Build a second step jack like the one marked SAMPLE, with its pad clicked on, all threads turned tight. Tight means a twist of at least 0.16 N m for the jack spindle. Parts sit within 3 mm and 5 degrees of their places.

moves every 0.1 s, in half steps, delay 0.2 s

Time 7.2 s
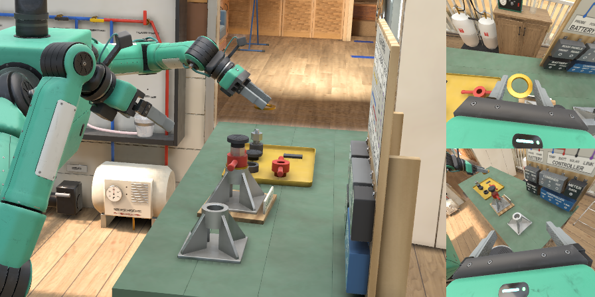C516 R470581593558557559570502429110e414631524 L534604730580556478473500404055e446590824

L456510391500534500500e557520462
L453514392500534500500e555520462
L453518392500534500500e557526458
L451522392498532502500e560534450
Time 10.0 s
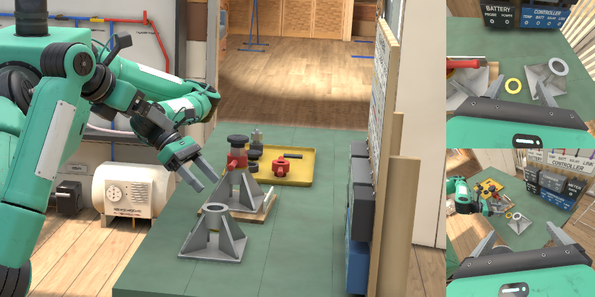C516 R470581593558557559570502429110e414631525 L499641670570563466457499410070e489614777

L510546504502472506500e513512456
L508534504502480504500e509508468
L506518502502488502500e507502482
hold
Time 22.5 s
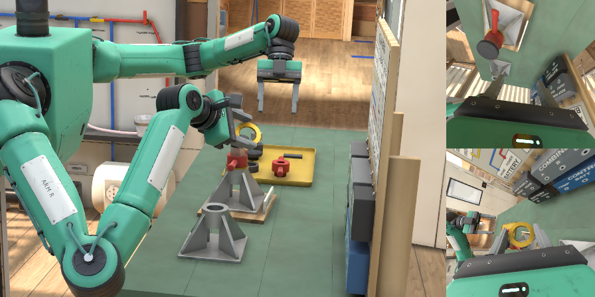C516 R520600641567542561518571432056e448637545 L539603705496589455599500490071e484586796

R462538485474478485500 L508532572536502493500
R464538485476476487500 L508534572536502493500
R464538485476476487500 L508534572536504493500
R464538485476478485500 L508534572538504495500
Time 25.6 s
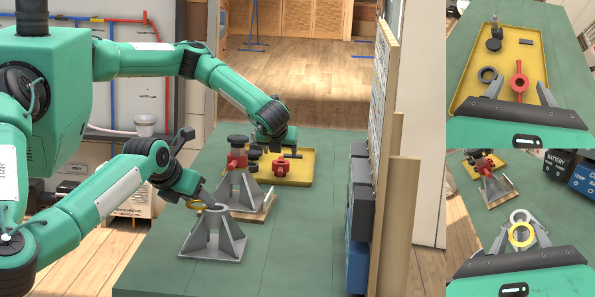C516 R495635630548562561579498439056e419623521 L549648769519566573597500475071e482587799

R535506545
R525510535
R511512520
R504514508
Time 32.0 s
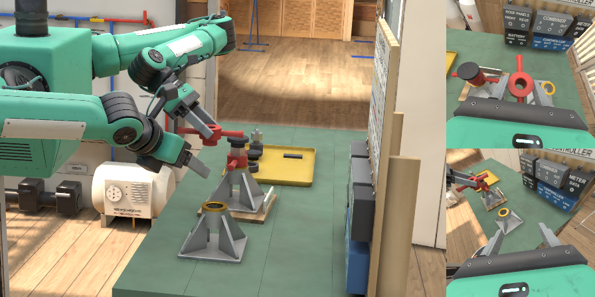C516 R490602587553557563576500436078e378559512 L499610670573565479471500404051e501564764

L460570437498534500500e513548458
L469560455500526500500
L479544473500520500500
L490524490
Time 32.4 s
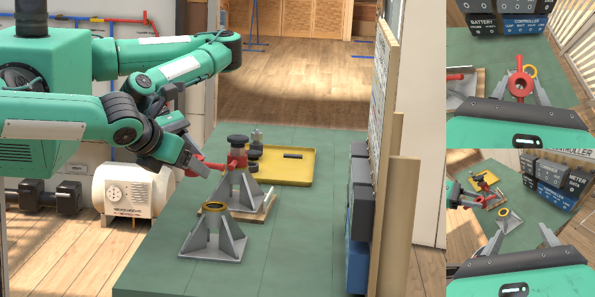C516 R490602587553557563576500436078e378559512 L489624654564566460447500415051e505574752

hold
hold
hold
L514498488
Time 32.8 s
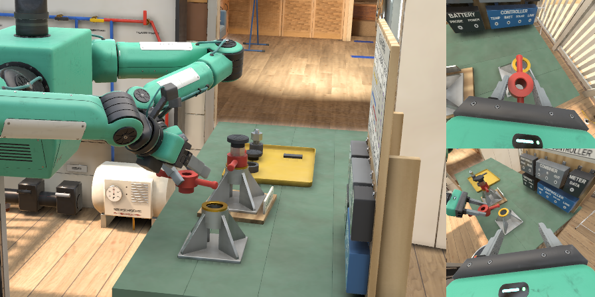C516 R490602587553557563576500436078e378559512 L487630650560566455440500420051e506578750

L533498475
L549498466e502494496
L553498462e502490490
L551500464e502496488
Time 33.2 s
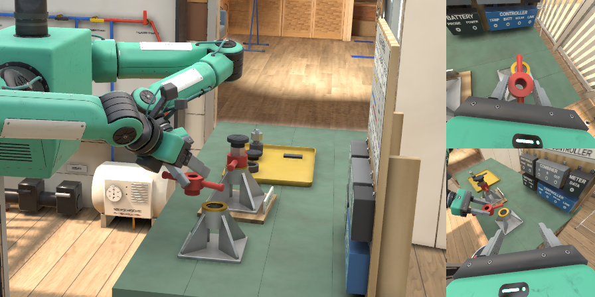C516 R490602587553557563576500436078e378559512 L492630646560566455440500420051e506578750

L543500469e502498488
L527506483
L510512494
L502518500
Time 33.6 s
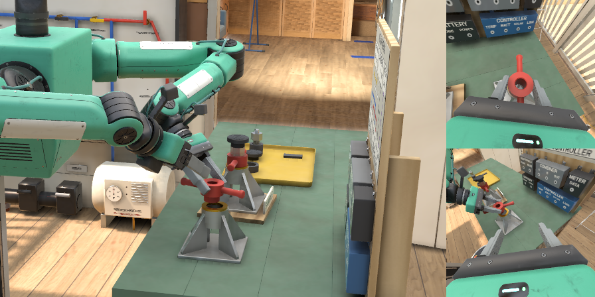C516 R490602587553557563576500436078e378559512 L503631638560566455440500420051e506577747

L498518502
L496518502
L496518502
hold
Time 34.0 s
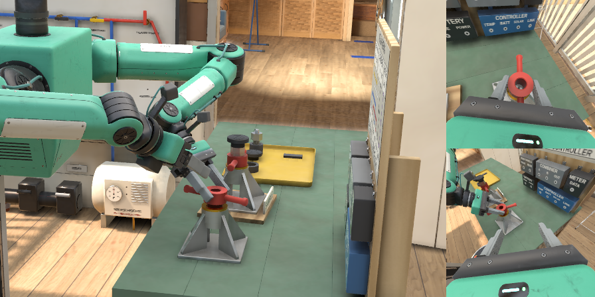C516 R490602587553557563576500436078e378558512 L503635638560566455440500420051e506580746

hold
L498498502
hold
L498500502500500500521
L498498502
L498496502
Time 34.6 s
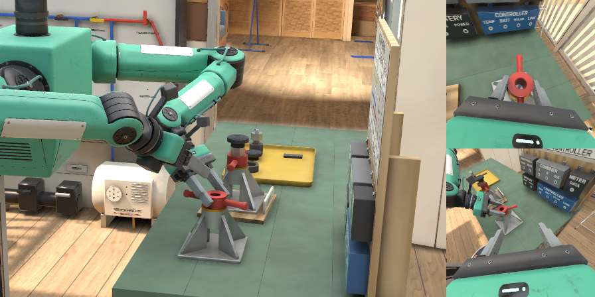C516 R490602587553557563576500436078e378558512 L503638638560566455440500420051e506582746

hold
L498492504
Re504504500 L498474506e500476506
Re504504500 L500450510500500502500e498460512
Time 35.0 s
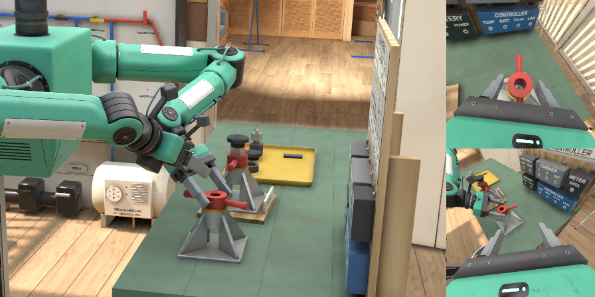C516 R490602587553557563576500436078e378558512 L503637637560566455440500420072e506582746

L503428526502498504500e495444534
L507416546502496506484e486438550
L510420568504494510500e478436573
L511430586506492512500
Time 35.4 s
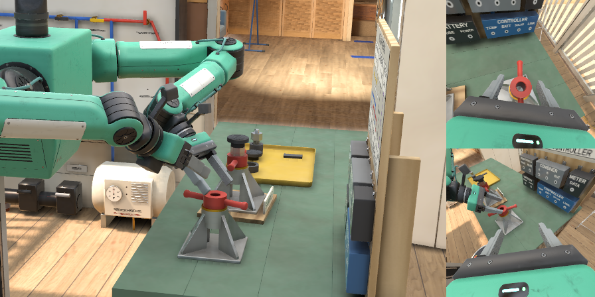C516 R490602587553557563576500436078e378558512 L504628640559567455440500420072e506575749

L513446598506492514500
L517458603506492512500e455474607
L517470607506492512500e446480608
L517478609506492512500e439486606
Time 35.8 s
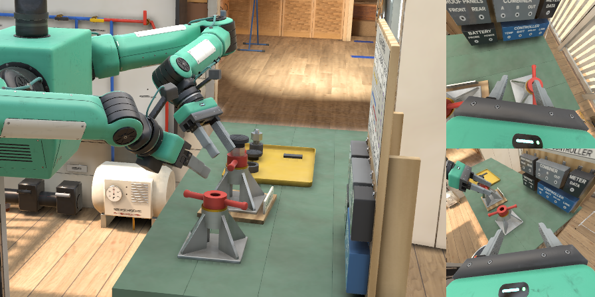C516 R490602587553557563576500436078e378559512 L506614657556573461444498417056e499564768

L516484611506494514500e431496606
L516488613506492514500
L516494613506492512500
L516498613506492512500
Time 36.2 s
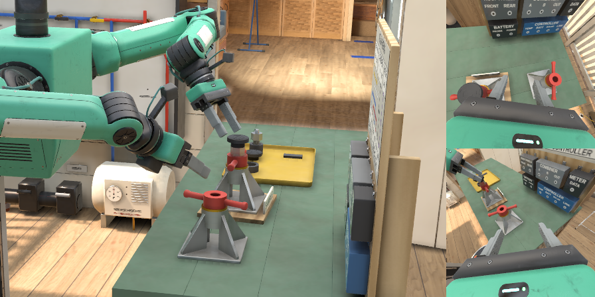C516 R490602587553557563576500436078e378558512 L511609679550579466449496414056e486561791

L516502613506492512500e422516576
L516504613506492512500e422514566
L516506611506492512500e424520560
L516508613506492514500e428524550
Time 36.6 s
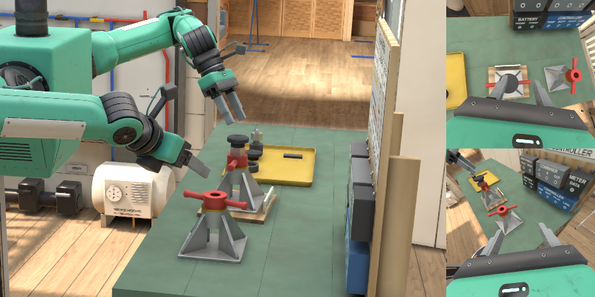C516 R490602587553557563576500436078e378558512 L515608703545585472454495411056e470564809

L514512611506492514500e433520542
L516514611506492512500e437520536
L516514611506492512500e443516528
L514516611506492512500
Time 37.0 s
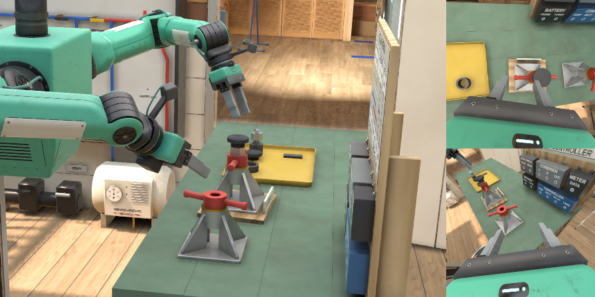C516 R490602587553557563576500436078e378558512 L519610726537590477460494409056e454569820

L514518611506492512500
L514522611508492512500
L515522609508492512500
L515522607506492512500
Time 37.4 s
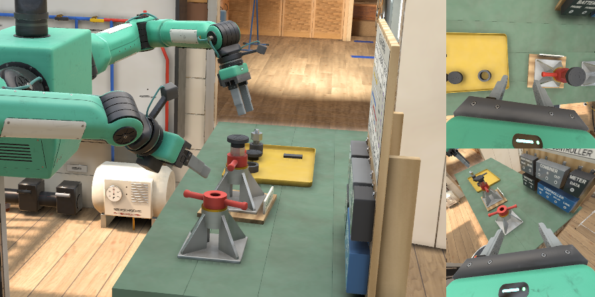C516 R490602587553557563576500436078e378559512 L523614749530594482465494406056e442573826

L515524607506492512500
L515526607506492512500
L513528606508492512500
L513530606508494512500e498500500
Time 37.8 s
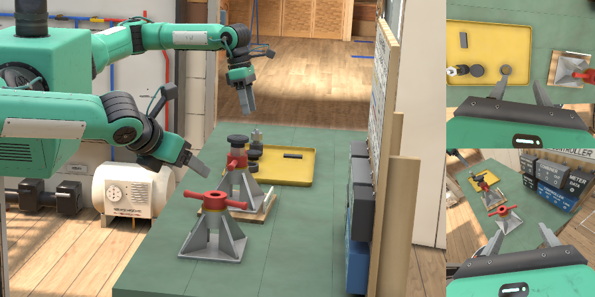C516 R490602587553557563576500436078e378559512 L526619772522597488471495404056e435575828

L513532604506494512500e504496498
L515536603506492512500
L515538603508492512500
L513540600508492512500
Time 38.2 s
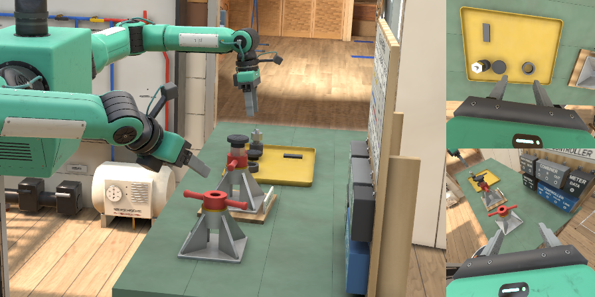C516 R490602587553557563576500436078e378558512 L530626795513599493476496403056e434576829

L511542594506492512500
L509544584506494510500
L508536564506496508500
L505528542504496506500
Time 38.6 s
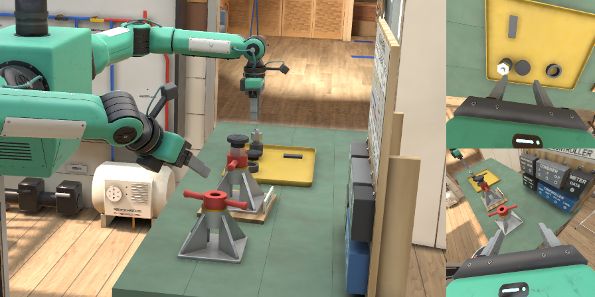C516 R490602587553557563576500436078e378558512 L533635816504600497482498402056e438577828

L501514520
hold
L498496498502500498500
L498496498
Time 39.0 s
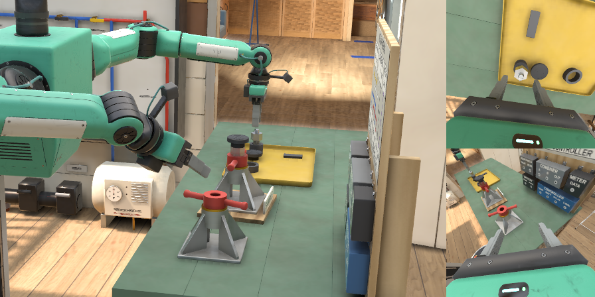C516 R490602587553557563576500436078e378558512 L535642827499600499485499401056e442578826

hold
hold
hold
hold
L498496498
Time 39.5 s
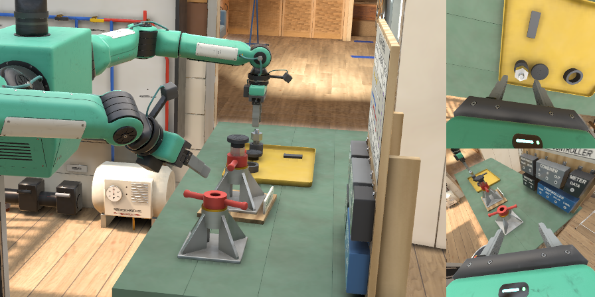C516 R490602587553557563576500436078e378558512 L535642826500600500485500401056e442578826

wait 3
L500516498
L502534498500502500500
Re500502498 L502540498e514500494
L502534500
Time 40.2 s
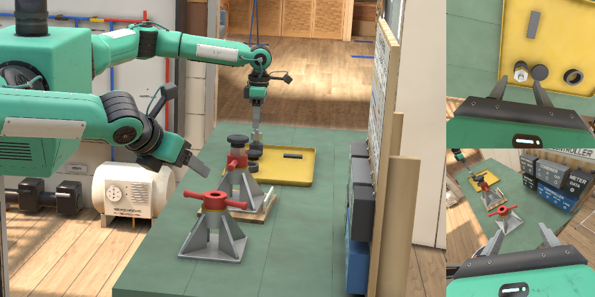C516 R490602587553557563576500436078e378558512 L535644826500600500485500401056e442578826

L500526500
L498520498
L498510498
hold
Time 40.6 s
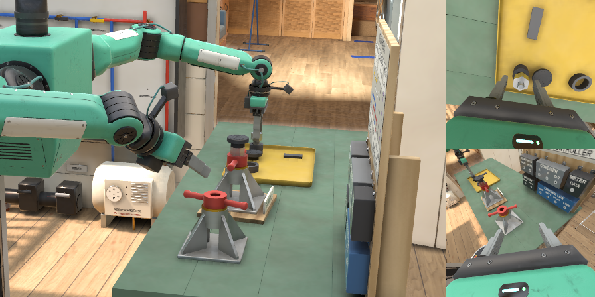C516 R490602587553557563576500436078e378558512 L536651826500600500484500401056e444578825

hold
L498496500500500500463
hold
hold
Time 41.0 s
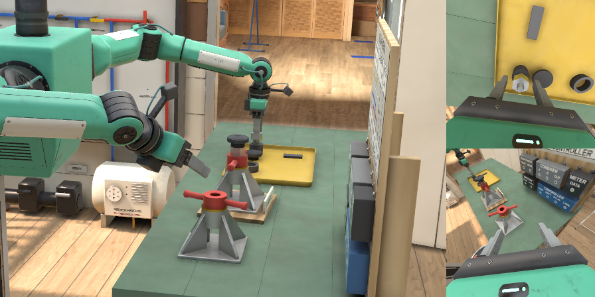C516 R490602587553557563576500436078e378558512 L536652826500600500484500401056e444579825

hold
hold
hold
L498476498
L498454498
